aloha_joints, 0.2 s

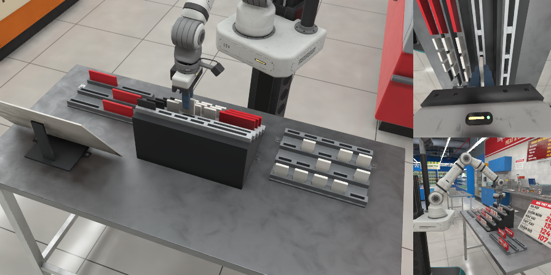R joints -15 34 93 0 52 86, 613 152 187, 1 0 -100, 94 34 0, 7. Torso joints 533. Base. Camera 1303 768 957, -56 -44 -70, -64 77 3
[-0.270, 0.594, 1.629, -0.006, 0.913, 1.497, 0.07, 0.533, 0.000, 0.000, 0.000]

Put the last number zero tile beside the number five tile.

[-0.272, 0.605, 1.635, -0.006, 0.898, 1.499, 0.00, 0.533, 0.000, 0.000, 0.000]
